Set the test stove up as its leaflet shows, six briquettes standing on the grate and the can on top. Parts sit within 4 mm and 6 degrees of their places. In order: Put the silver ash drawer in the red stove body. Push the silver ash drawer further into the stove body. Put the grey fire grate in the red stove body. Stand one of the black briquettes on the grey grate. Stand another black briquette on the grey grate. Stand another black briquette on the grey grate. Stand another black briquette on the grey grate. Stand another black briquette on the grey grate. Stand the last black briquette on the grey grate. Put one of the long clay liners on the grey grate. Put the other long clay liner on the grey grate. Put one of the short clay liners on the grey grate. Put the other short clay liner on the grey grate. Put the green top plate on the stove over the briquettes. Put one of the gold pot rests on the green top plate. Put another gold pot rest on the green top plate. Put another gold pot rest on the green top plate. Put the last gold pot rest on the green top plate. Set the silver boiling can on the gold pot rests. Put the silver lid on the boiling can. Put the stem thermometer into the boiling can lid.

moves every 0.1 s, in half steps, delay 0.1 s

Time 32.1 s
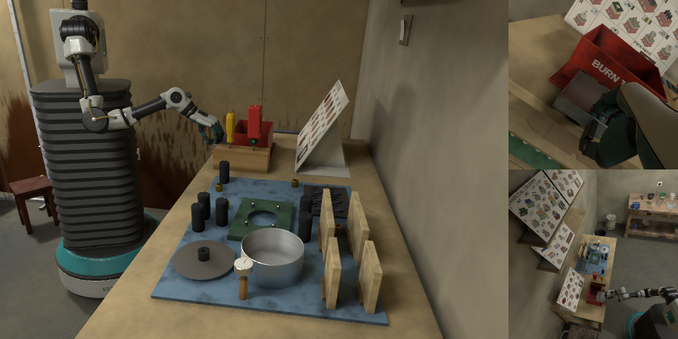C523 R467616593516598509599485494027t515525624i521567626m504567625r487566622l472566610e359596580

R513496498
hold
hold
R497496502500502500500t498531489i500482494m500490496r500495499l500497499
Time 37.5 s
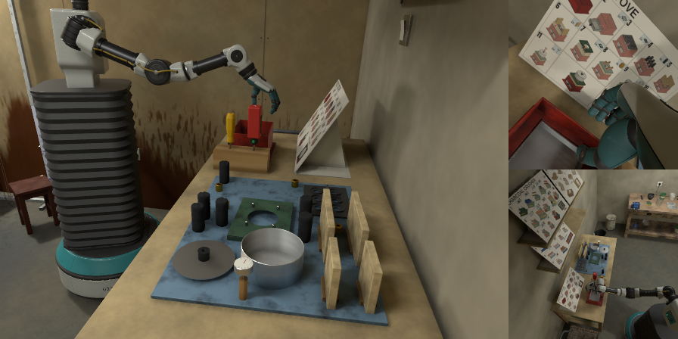C523 R515582587500600500600500494044t515517624i521577625m504576625r487577621l472579609e415552601

hold
B500499500
B502494500
B505486500
B507477499
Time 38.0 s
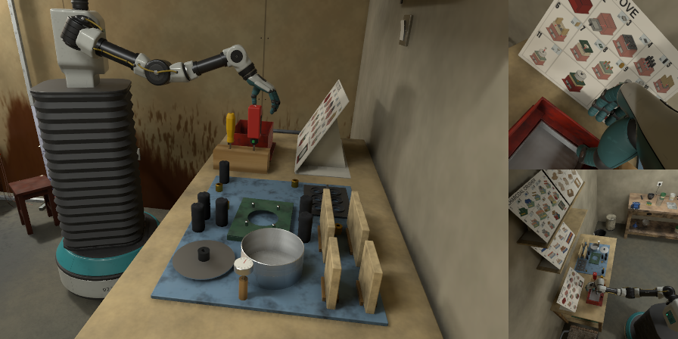C523 R516581587500600500600500494044t515517624i521577625m504576625r487577621l472579609e415552600

B509470499
B512462499
B514455499
B516449499
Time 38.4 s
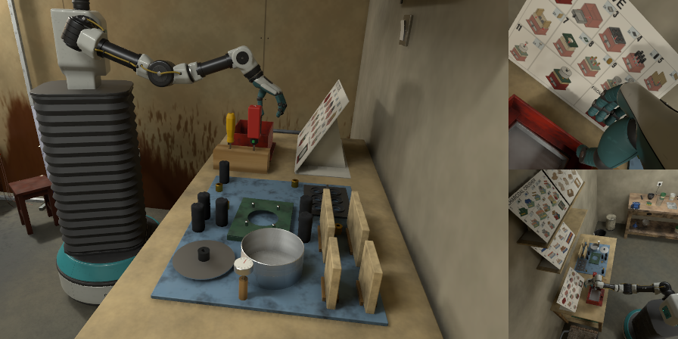C523 R522582574500600500600500494044t515517624i521577625m504576625r487577621l472579609e422551588

B518445499
B519441499
B520436499
B520434499
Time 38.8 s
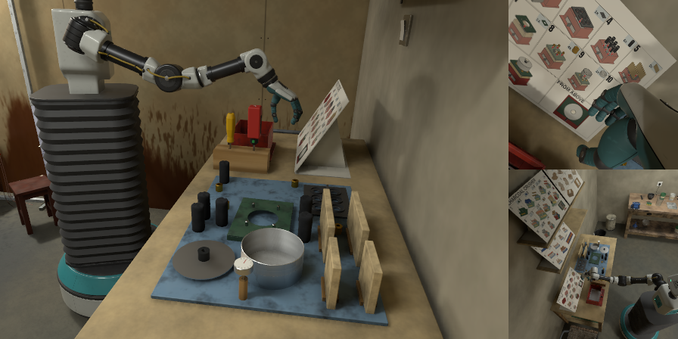C523 R535582552500600500600500494044t515517624i521577625m504576625r487577621l472579609e434552566

B520434499
B521434498
B521435498
B520437499
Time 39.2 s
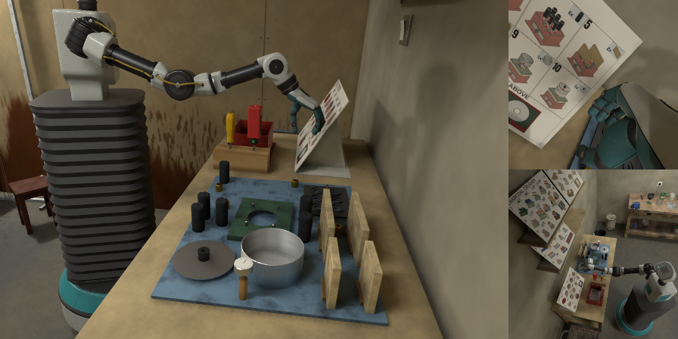C523 R549582524500600500600500493044t515517624i521577625m504576625r487577621l472579609e448552539

B519439499
B518443499
B516449499
B514455499
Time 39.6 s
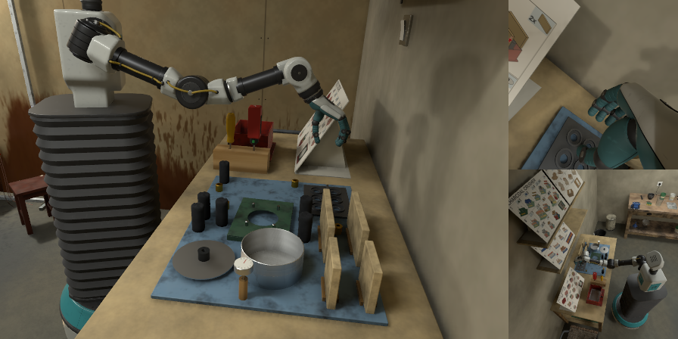C523 R563582500500600500600500493044t515517624i521577625m504576625r487577621l472579609e462552515

B512462499
B510469499
B507477500
B504485500
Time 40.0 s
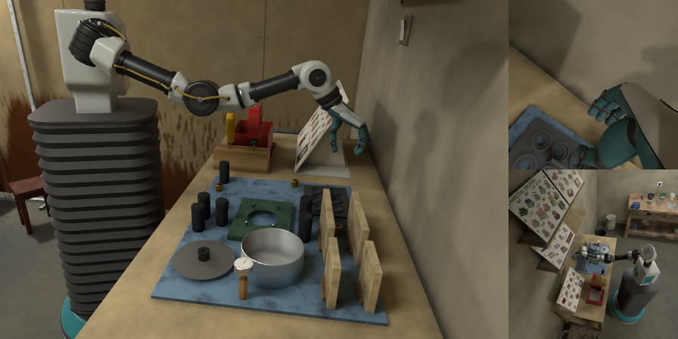C523 R571582483500600500600500493044t515517624i521577625m504576625r487577621l472579609e470552499

B502493500
hold
hold
hold
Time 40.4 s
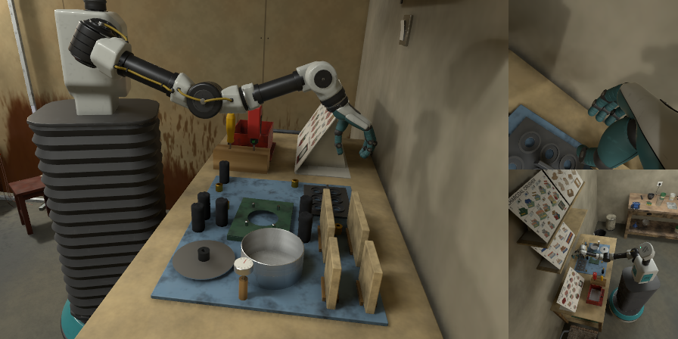C523 R573582480500600500600500493044t515517624i521577625m504576625r487577621l472579609e472552495

hold
hold
hold
hold
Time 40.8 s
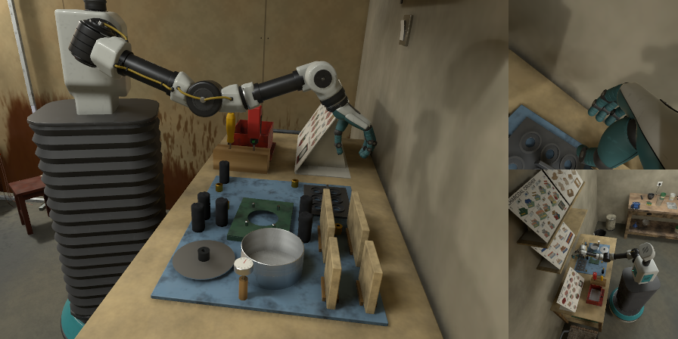C523 R573582480500600500600500493044t515517624i521577625m504576625r487577621l472579609e472552495

hold
hold
hold
R478504503t500509500i500491500m500495500r500491500l500491500
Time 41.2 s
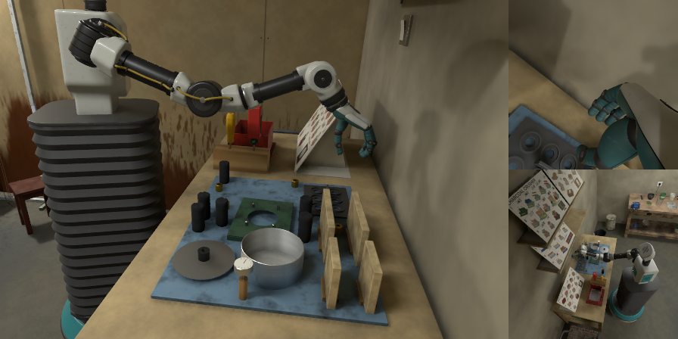C523 R573582480500600500600500493044t515517624i521577625m504576625r487577621l472579609e472552495

R457514505t500510500i500489500r500490500l500490500
R447536507t500504500i500495500m500495500r500495500l500496500
R450552508500498500500t500504500i500496500m500495500r500497500l500497500
R458566507m500495500
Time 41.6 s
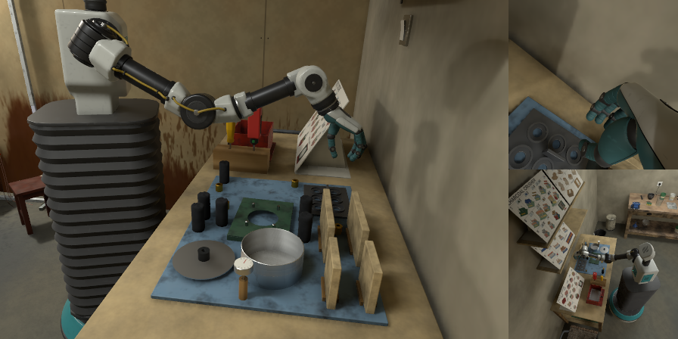C523 R567586481501600500600499493029t515525624i521568625m504572625r487568621l472571609e467562493

R473568504t501509498i500494499m500498499
R485558503t500501500i500499500m500499500
R492542503m500499500
R497520502
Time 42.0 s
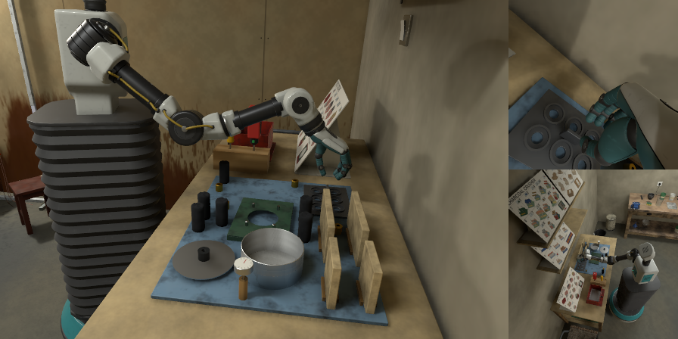C523 R561600481500600500600500494021t516530623i521564625m504568625r487567622l472569610e460572491

hold
hold
hold
hold
R498510501
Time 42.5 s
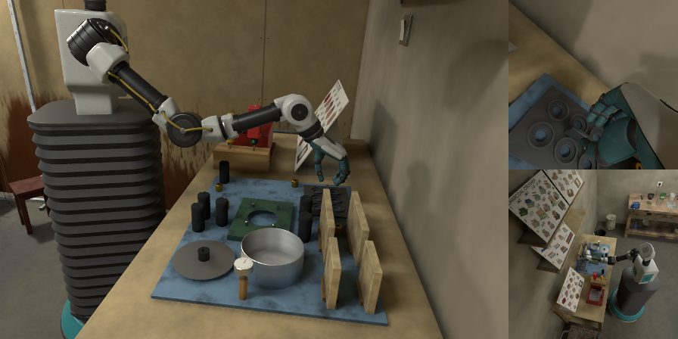C523 R560603481500600500600500494024t515527624i521566625m504567625r487567622l472569610e459573491

R498526501
R497534502
R498532501
R497528502
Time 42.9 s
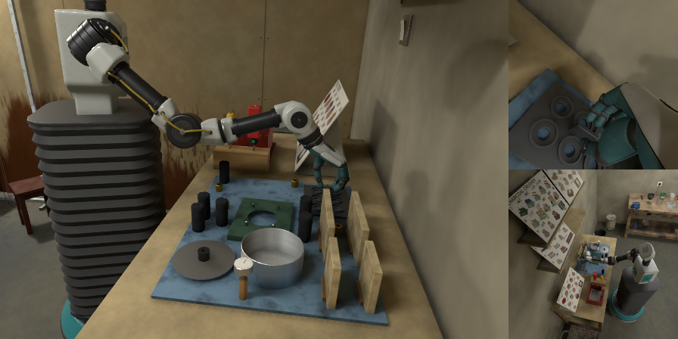C523 R561609481500600500600500494024t515527624i521566625m504567625r487567622l472569610e458574492

R496520501
hold
R498498501
hold
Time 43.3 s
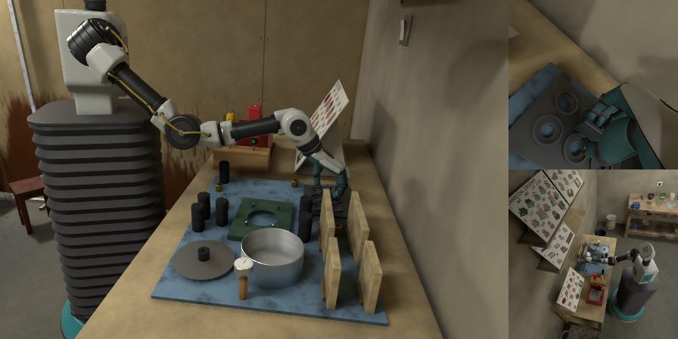C523 R560613481500600500600500494024t515527624i521566625m504567625r487567622l472569610e457575492

hold
Rt500505500i500495500m500495500r500495500l500494500
hold
Rt500505500i500495500m500495500r500495500l500494500
Rt500505500i500495500m500495500r500495500l500494500
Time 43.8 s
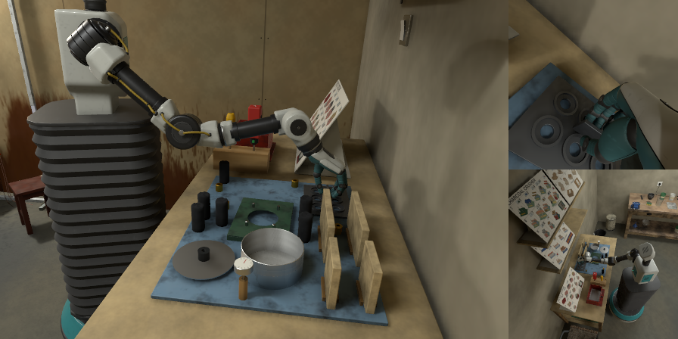C523 R561613481500600500600500494016t515531624i521562625m504562625r487563622l472564610e457575492

Rt500504500i500495500m500495500r500495500l500494500
Rt500504500i500495500m500495500r500495500l500494500
Rt500505500i500495500m500495500r500495500l500494500
Rt500505500i500499500m500495500r500495500l500495500
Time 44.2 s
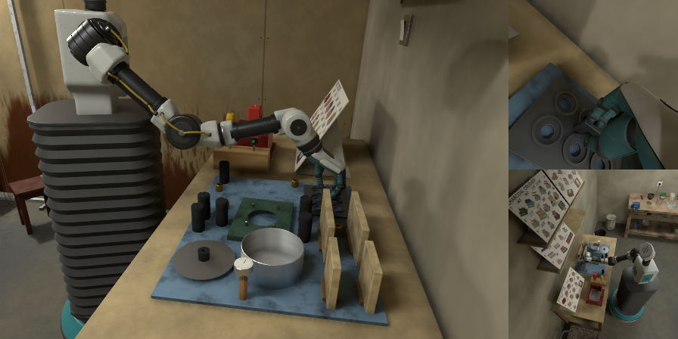C523 R561613481500600500600500494006t515536624i521557626m504557625r487557622l472557610e457575492

Rt500505500m500495500r500495500
Rt500508497i499494498m500498499r500494500l500497500
Rt502523489i499485494m500494496
Rt505536479i498477489m501489493
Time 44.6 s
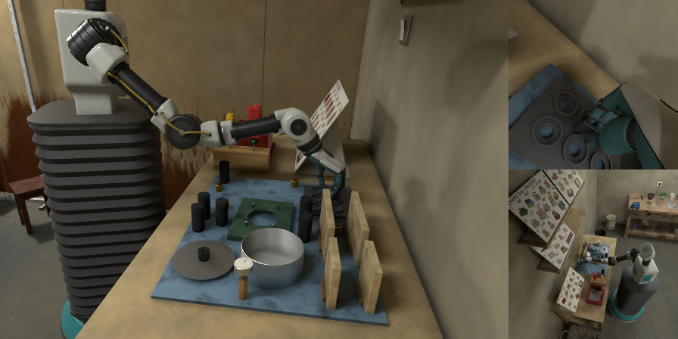C523 R561613481500600500600500494002t515539625i521556626m504555626r487551622l472553610e458575492

Rt506539477i498476488m501488493
Rm501488493l500499499
Rt505537478i497476488
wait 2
R497488502
R497478502
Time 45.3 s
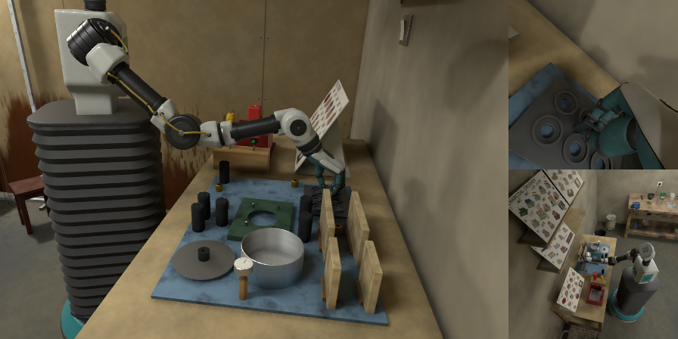C523 R560613481500600500600500494000t516541623i522555626m504555625r487549622l472551609e457575492

R498464501
R501450502
R498456501
R497468502
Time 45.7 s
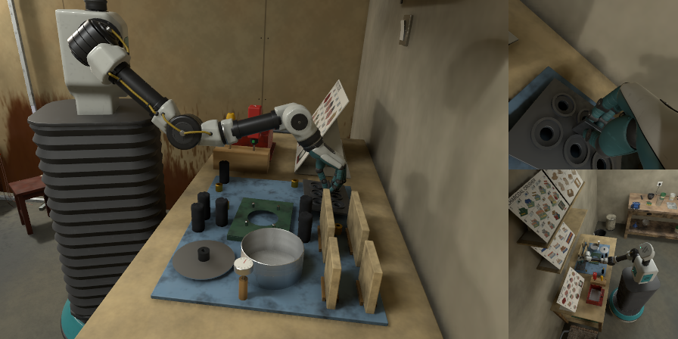C523 R561609481500600500600500494000t516541623i522555626m504556625r487549622l472551609e458575492

hold
hold
Rt505536479i497475488m501486493
hold
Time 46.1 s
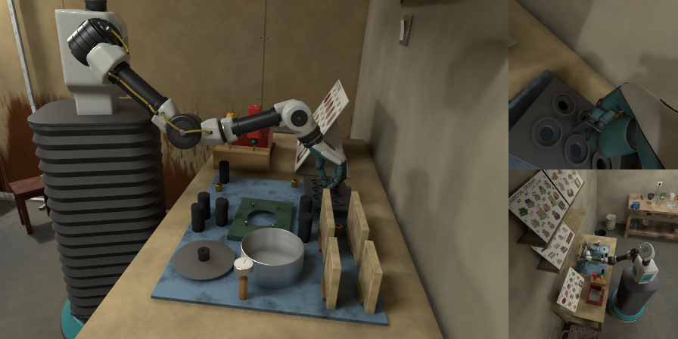C523 R560607481500600500600500494000t516541623i522555626m504556625r487549622l472551609e458574492

hold
R496486501
hold
hold
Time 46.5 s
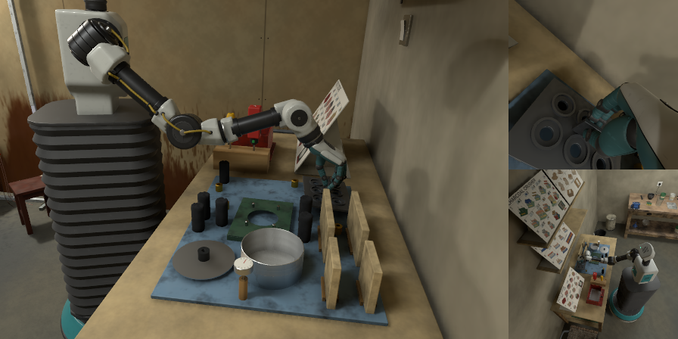C523 R560607481500600500600500494000t516541623i521555626m506556626r487549622l472551609e458574492

R498488501
hold
R497474502
R497454502
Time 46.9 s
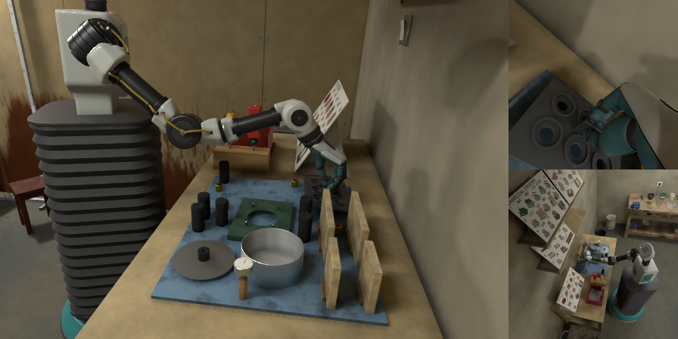C523 R560607481500600500600500494000t516541623i521555626m506556626r487549622l472551609e458574491

R498426504
R496404508i498475487m499485491
R496388512
R496382515
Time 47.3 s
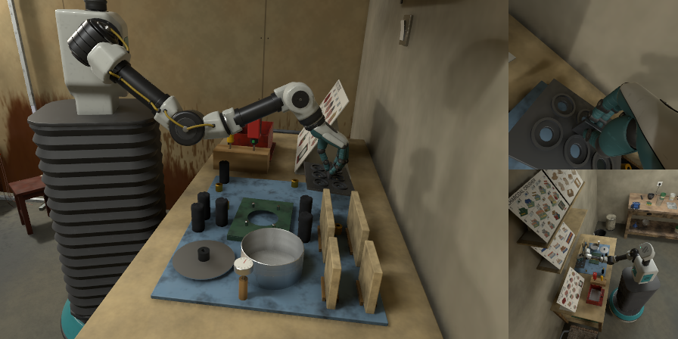C523 R560593482500600500600500494000t515541623i521555626m504556626r487549622l472551609e460571491

R496378522499502498500
R495380528
R495380535
R494382541499500498500
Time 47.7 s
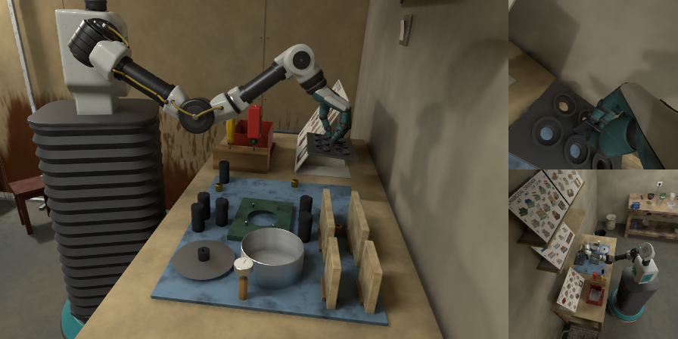C523 R560569487501600500600499493000t515541623i521555626m503555625r487549622l472551609e466563495

R492388549499502498500
R493394561501502497500
R492408569499502496500
R490426570
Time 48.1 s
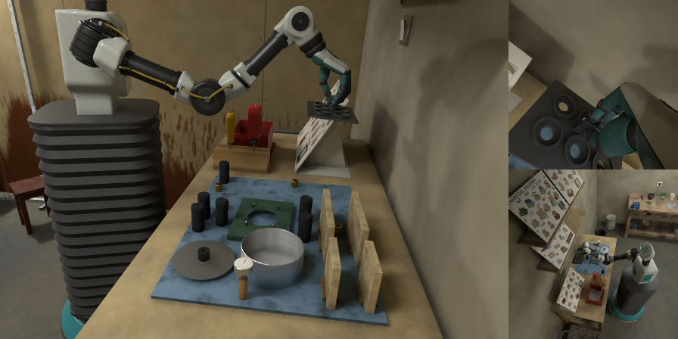C523 R560548497503600500600497491000t515541623i521555626m503555625r487549622l472551609e473552504

R491450562499502498500
R494468548501502497500
R493484532
R495488513
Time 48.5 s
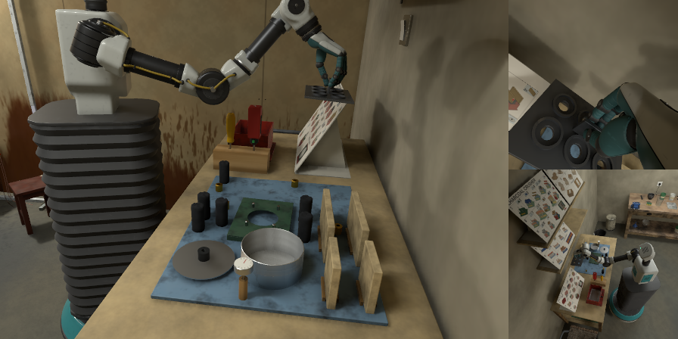C523 R559541509505600499599495490000t515541623i521555626m503555625r487549622l472551609e474547514

Rt506535480m502486492
R497488502
hold
B499502500
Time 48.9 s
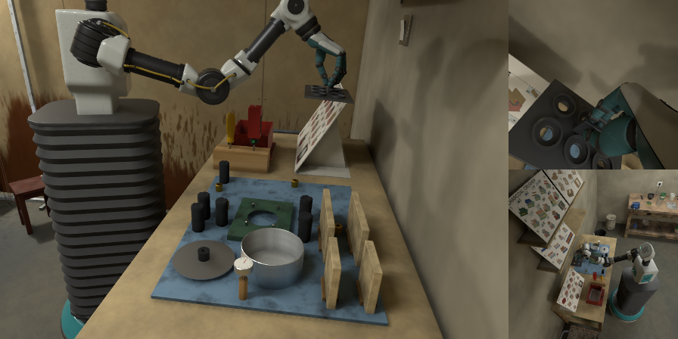C523 R559541510505600500599495490000t516541623i521555626m505555625r487549622l472551609e474547515

B495507500
B490514499
B485522499
B480530499
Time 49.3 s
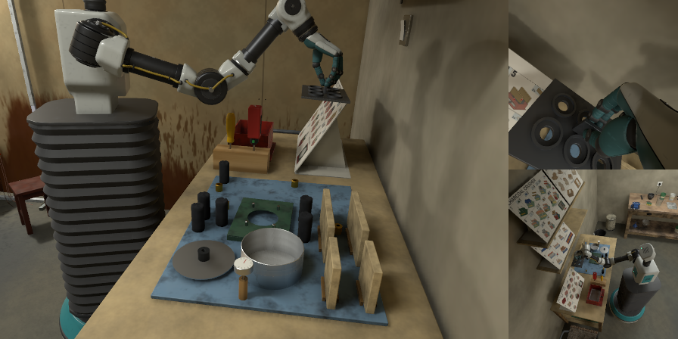C523 R555541512504600500599496490000t516541623i521555626m505555625r487549622l472551609e471547518

B476536499
B473541499
B471544498
B469546498
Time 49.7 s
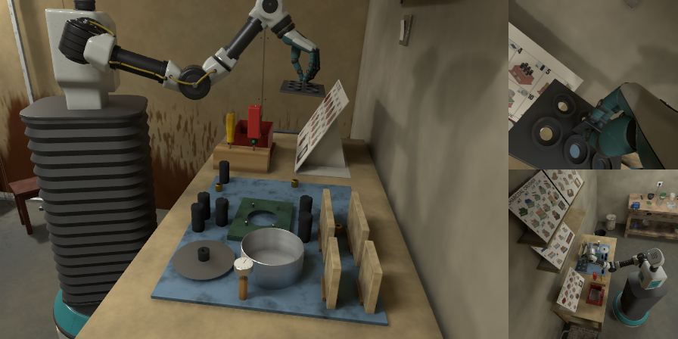C523 R541541527505600500599495490000t516541623i521555626m505555625r487549622l472551609e458547531

B468546498
B468547499
B470546499
B472542498
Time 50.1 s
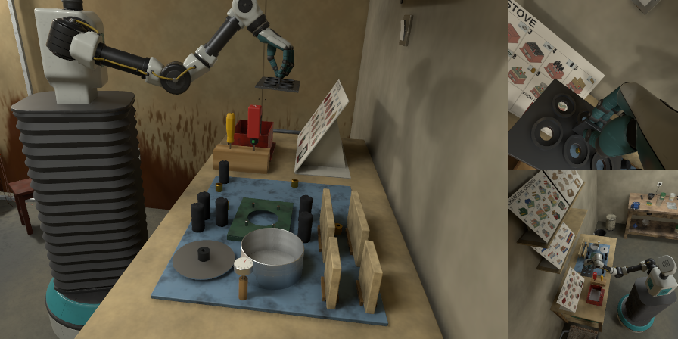C523 R523541543505600500599495489000t516541623i521555626m505555625r487549622l472551609e441547547

B475537498
B479532499
B483526499
B488518499
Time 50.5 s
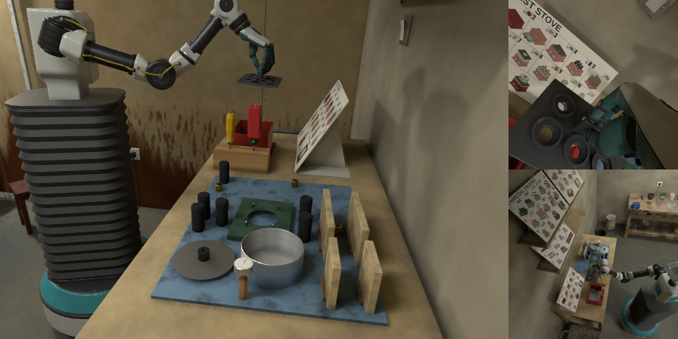C523 R510541556505600499599495489000t516541623i521555626m505555625r487549622l472551609e427547560

B493510500
hold
hold
hold
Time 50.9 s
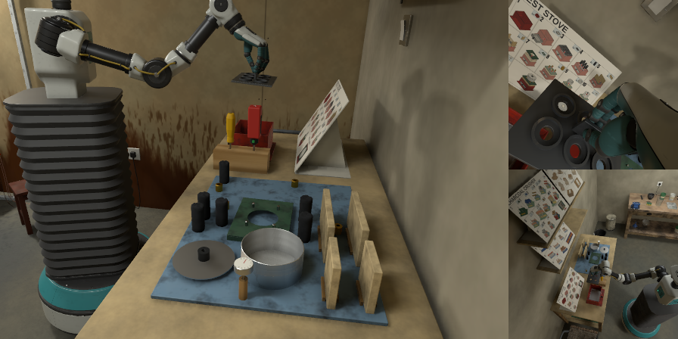C523 R507541559505600499599495489000t516541623i521555626m505555625r487549622l472551609e422547565

hold
Rt505534481m500485492
hold
hold
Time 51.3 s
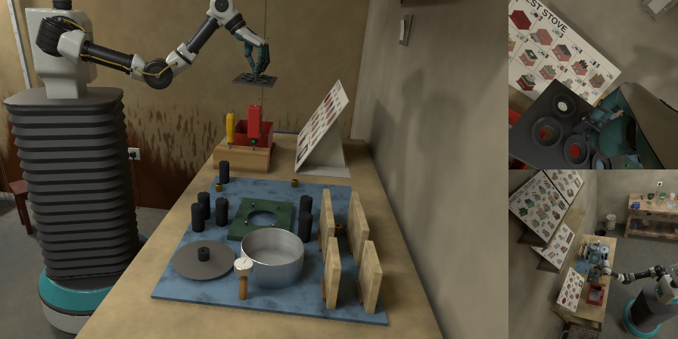C523 R507541559505600499599495489000t516541623i521555626m508555625r487549622l472551609e422547565

Rm496484491
hold
hold
R493492525499500498500
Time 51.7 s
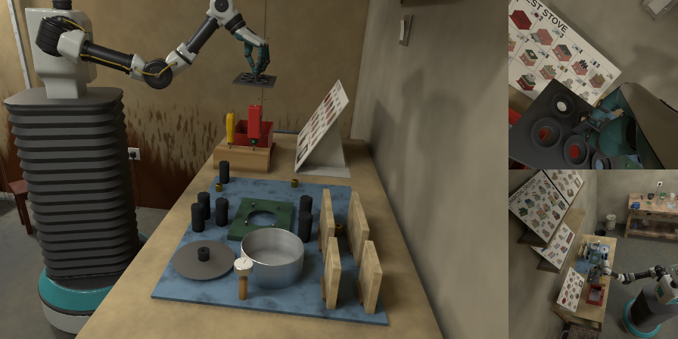C523 R507541558505600499599495489000t516540624i521555626m509555625r487549622l472551609e422547565

R491498550498502497500
R491516572497502495500
R491532579495502496500
R490554577495502496500t506535480m496483490
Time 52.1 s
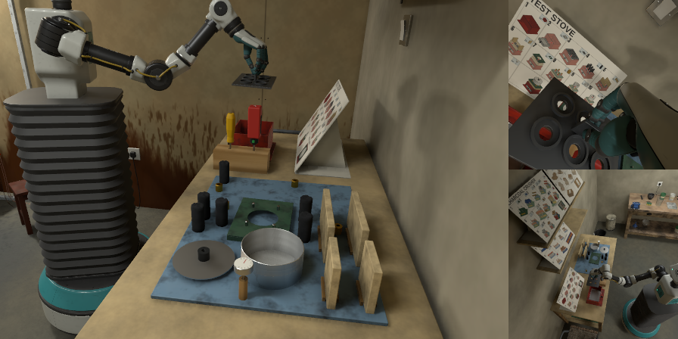C523 R506545569507600498599493488000t516540624i521555626m509555625r487549622l472551609e420549572

R492566569497502495500
R493578553498502497500
R493584543499502498500m499486491
R494588533499502498500
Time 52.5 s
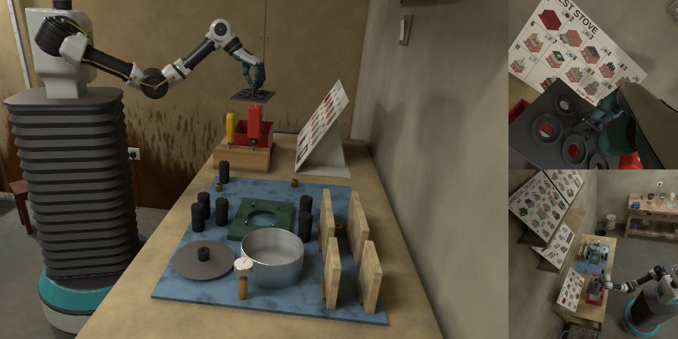C523 R505562582509599495599491486000t516540624i521555626m505554625r487549622l472551609e412559582

R494586526i498475487m501489494
R494578516499500498500m503493496
R495562511
R496544505t503535480m502492496
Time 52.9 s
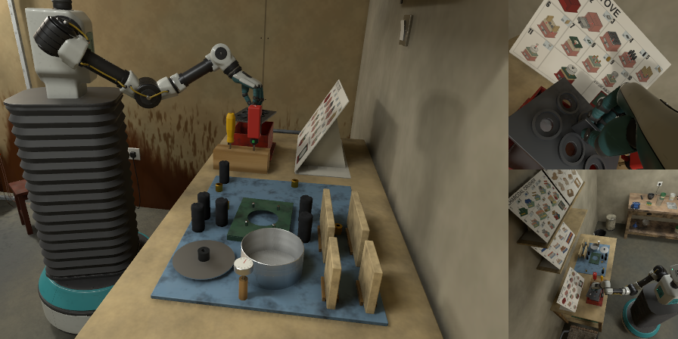C523 R505581586510599495598490486000t518540624i522555626m503553624r487549622l472551609e405568584

R497526502
R498506501t503535480m502490494
R497494502
hold
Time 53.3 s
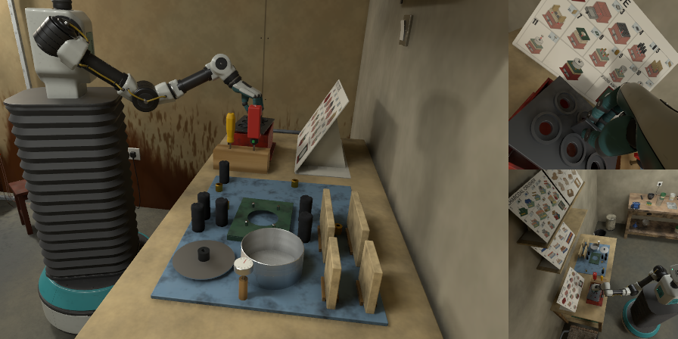C523 R505588587510599494598490486000t517540624i522555626m504554624r487549622l472551609e402571584

hold
hold
hold
R497490502499496498500
